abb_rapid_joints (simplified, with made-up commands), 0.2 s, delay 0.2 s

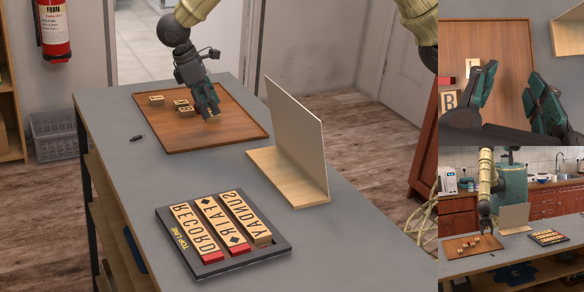R joints 142 21 -26 98 0 -65 -2, 589 -552 90, -36 22 -90, 51 86 1, 52. Torso joints 586. Base. Camera 1303 589 752, -47 -72 -51, -85 53 4
MoveAbsJ [142.3,20.6,-25.6,97.8,0.3,-65.2,-2.1], v10, fine, tool0;
g_MoveTo 52.0;
Set_torso [585.6];
Set_base [0.0,0.0,0.0];

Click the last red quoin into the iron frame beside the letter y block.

MoveAbsJ [142.7,26.0,-30.0,94.5,-9.8,-64.8,-15.1], v300, fine, tool0;
